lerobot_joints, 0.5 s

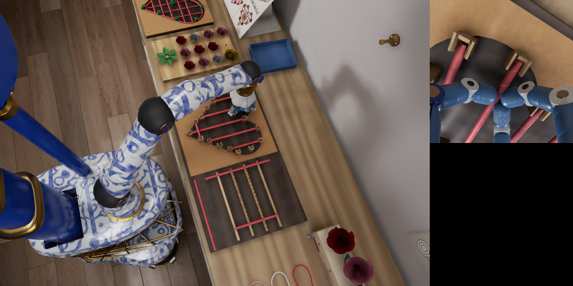R joints -26 34 -8 76 5 70 109, 563 191 23, 1 0 -100, -2 -100 0, 5, tips 0 -14 132, 6 5 132, -8 5 132. Torso joints 287. Base. Camera 258 -270 1092, 15 31 -94, 95 -29 6
{"j1.pos": -25.9, "j2.pos": 33.8, "j3.pos": -7.9, "j4.pos": 75.6, "j5.pos": 4.6, "j6.pos": 70.0, "j7.pos": 108.7, "grip.pos": 3, "thumb_x.pos": 0.0, "thumb_y.pos": -14.3, "thumb_z.pos": 132.1, "index_x.pos": 6.1, "index_y.pos": 4.7, "index_z.pos": 132.3, "middle_x.pos": -7.8, "middle_y.pos": 5.2, "middle_z.pos": 132.0, "t1.pos": 286.5, "forward.pos": 0.0, "left.pos": 0.0, "turn_left.pos": 0.0}

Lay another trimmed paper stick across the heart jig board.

{"j1.pos": -25.9, "j2.pos": 33.8, "j3.pos": -7.9, "j4.pos": 75.7, "j5.pos": 4.6, "j6.pos": 70.0, "j7.pos": 108.7, "grip.pos": 17, "thumb_x.pos": 0.0, "thumb_y.pos": -20.7, "thumb_z.pos": 133.0, "index_x.pos": 17.5, "index_y.pos": 10.0, "index_z.pos": 132.9, "middle_x.pos": -18.1, "middle_y.pos": 10.4, "middle_z.pos": 132.6, "t1.pos": 286.5, "forward.pos": 0.0, "left.pos": 0.0, "turn_left.pos": 0.0}
